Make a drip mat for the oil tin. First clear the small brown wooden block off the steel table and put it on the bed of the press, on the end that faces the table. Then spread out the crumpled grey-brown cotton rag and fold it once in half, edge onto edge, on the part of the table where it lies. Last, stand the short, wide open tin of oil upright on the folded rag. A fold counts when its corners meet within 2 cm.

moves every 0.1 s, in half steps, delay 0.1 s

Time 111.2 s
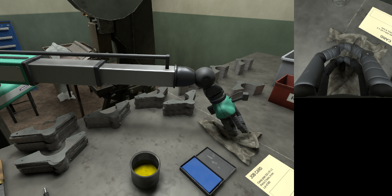C531 R586605369560576477463500407000t518498647i518508648m482508648r482494648e524559387

R500480512494490487500
R499472521494486482500
R499470528495480481500m500461473
R504476533496474484500
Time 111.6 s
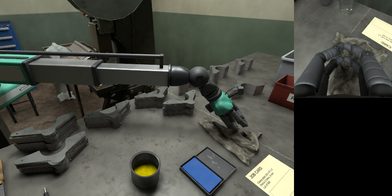C531 R586600374572567481474500403000t518498647i518508648m482508648r482494648e518559389

R506482536497472489500
R507488539498472492500
R506490541500472493500
R506492541500472496500
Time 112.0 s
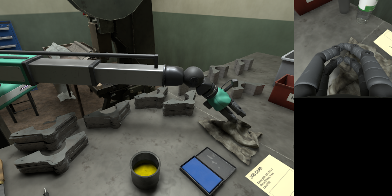C531 R588597383579562496495500400000t518498647i518508648m482508648r482494648e515559389

R506494536500474496500
R507496527501480498500
R504498516501488498500
hold
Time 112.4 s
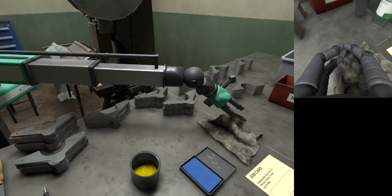C531 R589596389580560508510500401000t518498647i518508648m482505647r482496647e516559388

R499500502500498500500m500464475
hold
Rt500499500i500497499m500499500r500500499
Rt500496500i500498499m500501500r500499500
Ri500498499r500499499
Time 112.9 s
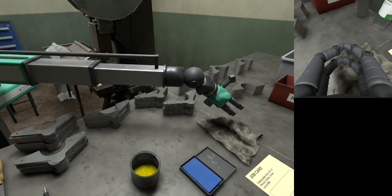C531 R589596390579560509511500401000t518496648i518508648m482506647r482494648e515559388

Rt500501498i500495498m500497498r500503498
Rt500503497i500494497m500495497r500506497
Rt500505497i500491496m500492496r500509496
R504500498500498500500t500503498i500494497m500495498r500506497
R511500493500496500500t500493500i500506499m500506500r500495499
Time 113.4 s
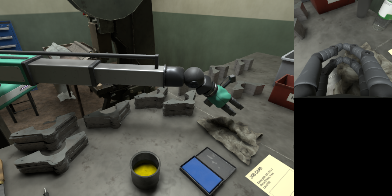C531 R589596389579560509512500401000t518494646i518506647m482506646r482494647e516559387

R520502486499494502500t500482500i500518500m500518500r500483500
R526504481501490503500t500480500i500521500m500521500r500479500
R530504478501488503500t500486500
R531504477501488503500i500508500m500508500r500492500
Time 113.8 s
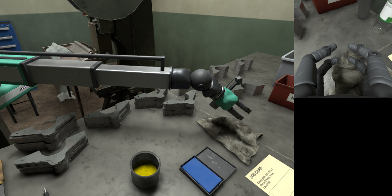C531 R595596386578561515518500402034t518474646i518525647m482524646r482475646e522559381

R529510480499490506500i500502500
R527516483496492510500
R520518491497494512500t500501500
R509518496497498512500i500499500m500499500r500501500
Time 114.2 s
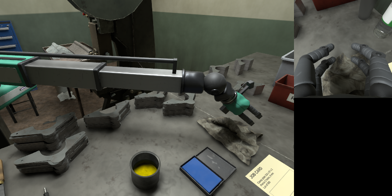C531 R600599382572566519525500403038t518473646i518527647m482527646r482473646e531559376

R503512499498500508500
R500506500
hold
R500500500500500500500
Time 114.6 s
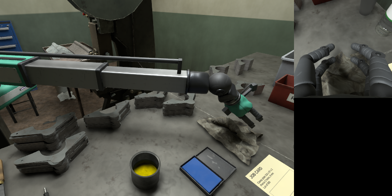C531 R600601382570569518525500403036t518474646i518526647m482526646r482474646e533559376

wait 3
R500510504499500506500
R502520508497500512500
R504528509496500518500
R504530505494500522500
R503524502494500517500
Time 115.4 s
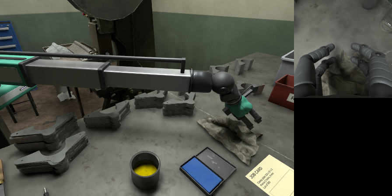C531 R601606383562577516525500403036t518474646i518526647m482526646r482474646e539559378

R500514500498500511500
R498506499500500504500
R501502498499500502500
hold
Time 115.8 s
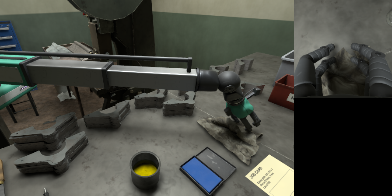C531 R601609383556581514525500403036t518474646i518526647m482526646r482474646e542559379

hold
hold
R500502500
Rm500500501
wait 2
Rt500504500i500495500m500495500r500505500
hold
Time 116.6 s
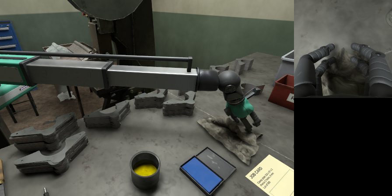C531 R601609383556582514525500403034t518475646i518525647m482526647r482474646e542559379

Rt500504500i500495500m500495500
R502502501t500504500i500495500m500495500r500505500
Rt500504500i500495500m500495500
Rt500504500i500495500m500495500r500504500
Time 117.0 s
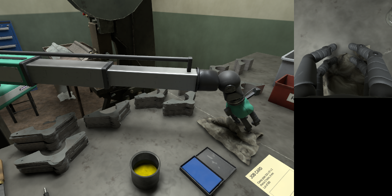C531 R601609383556582514525499403022t518480646i518519647m482523647r482480646e542559379

Rt500504500i500495500m500495500r500504500
Rt500504500i500495500m500495500r500504500
Rt500504500i500495500m500494500r500504500
Rt500504501i500495500r500504501
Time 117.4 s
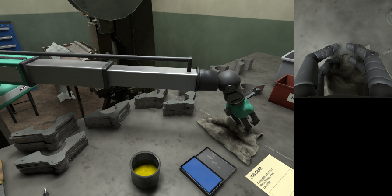C531 R601609383556582514525499403012t518485646i518513647m482521647r482484646e542559379

Rt500504501i500495500m500494500r500504501
Rt500504500i500495500m500494500r500505500
Rt500506500i500495500m500494500r500505500
Rt500506500i500495500m500494500r500506500
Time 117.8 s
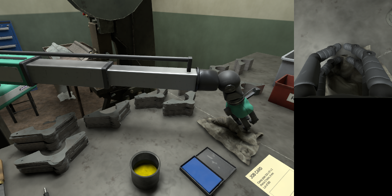C531 R601609383556582514525500403001t518491647i518507647m482515647r482489647e542559379

Rt500505500i500494500m500494500r500505500
Rt500506500i500494500m500494500r500505500
Rt500507499i500494499m500494500r500505500
Rm500494500r500505500
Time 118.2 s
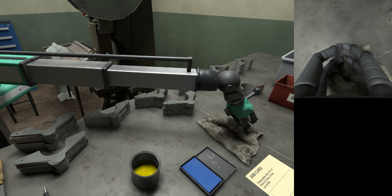C531 R601608383556582514525499403000t518494648i518506649m482512647r482494647e542559379

Rm500493499r500506499
Rm500492499r500505499
R503504502502500501500
Rm500491499
Rm500493498r500504498
Rt500510495i500485493m500487494r500512494
Rt500519490i500473485m500475487r500524486
R502504504t500527484i500462475m500464478r500535477
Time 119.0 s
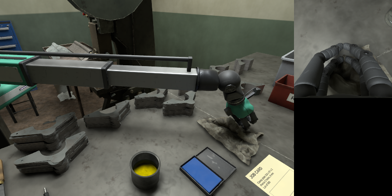C531 R601608383556582514525499403000t518495648i518506649m482511648r482495648e542559379

Rt500529482i500459471m500461475r500538473
Rt500528482
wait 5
R499492506502500492500
R494480510506500483500
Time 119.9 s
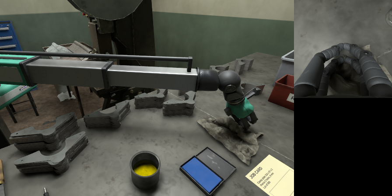C531 R601608384558580514525500403000t518497647i518506649m482510647r482497647e540559379

R490466513508498475500m500462475
R488458516508496472500
R484462526507488476500
R483470532507480481500
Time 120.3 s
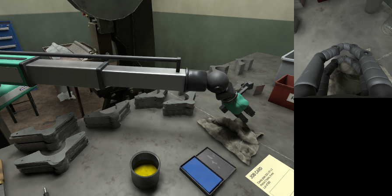C531 R598600388570568522529500404000t518497647i518506649m482509647r482497647e530558379

R485480536506472487500
R485490540502466492500
R485494540501464498500
R485498540500464500500
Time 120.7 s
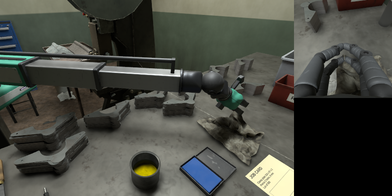C531 R595597397567562540551500414000t518497647i518506649m482509647r482497647e528559377

R486500538499464502500
R487504541498464503500r500536474
R487510541497468505500
R488518542493472507500
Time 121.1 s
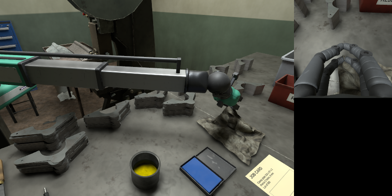C531 R591598406553564555572500430000t518497647i518506649m482509647r482497647e534558377

R491530537487480513500
R494538529481490516500
R496532521483498513500m500465476
R498520515488500512500
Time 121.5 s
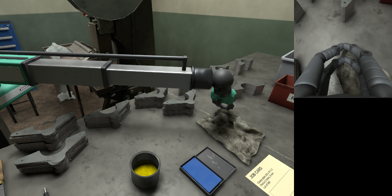C531 R589605413541575551578500437000t518497647i518506649m482507646r482499646e539559386

R500512504
R500504500497500501500t500498499i500499498m500500501r500497500
Rm500501500r500496500
R500500500500500500500t500498499i500500498
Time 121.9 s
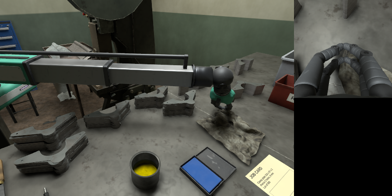C531 R589607414539578549578500438000t518494647i518507648m482509647r482495647e540559387

Rt500506497i500490495m500491496r500508496
Rt500504498i500493497m500494498r500505498
Rt500502498i500495497m500496498r500503498
Rt500497499i500502499m500502499r500497500
Rt500491500i500508500m500507500r500491500
Rt500490500i500510500m500508500r500489500
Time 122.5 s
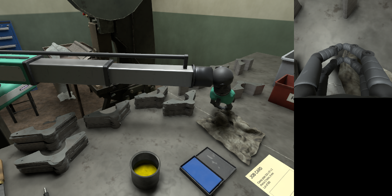C531 R589607414539578549578500438000t518492646i518507646m482509646r482494646e540559387

Rr500491501
Rt500497500i500504500
Rr500499500
Rt500501500
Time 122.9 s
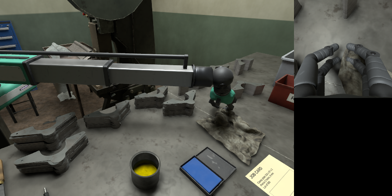C531 R589607414539578549578500438016t518484646i518516647m482516646r482484646e540559387

hold
Ri500499500m500499500
Rr500501500
hold
R500498500t500495500i500505500m500505500r500495500
R498488499508500495500t500488500i500513500m500513500r500487500
R499474495514502488500i500512500
R501460487521506480500
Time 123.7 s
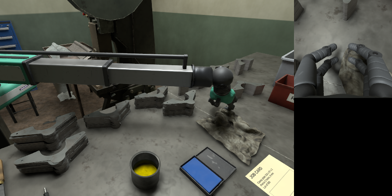C531 R589604414543573553578500437034t518475646i518525647m482525646r482475646e538558385

R506454475524512480500
R517464461518524485500
R530480448510534492500
R534492441503540495500
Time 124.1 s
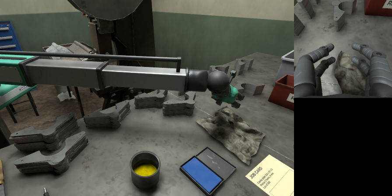C531 R593596405559561553566501425039t518472646i518528647m482528646r482472646e532558378

R535498439501540498500
R534500444500540500500
R535502442498542499500
R534500444498542499500
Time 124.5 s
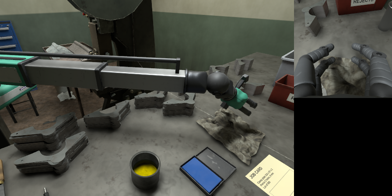C531 R601596391573560531539500408039t518472646i518528647m482528646r482472646e532558377

R534500444500540500500
R535502442500540500500
R533502445499538502500
R524508461500528504500
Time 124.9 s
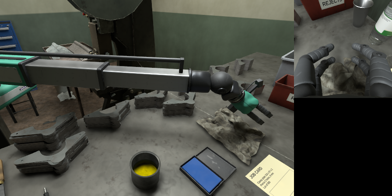C531 R609596378579561508510500401039t518472646i518528647m482528646r482472646e536558377

R515512476499516506500
R506508490500508504500
R501504498
hold
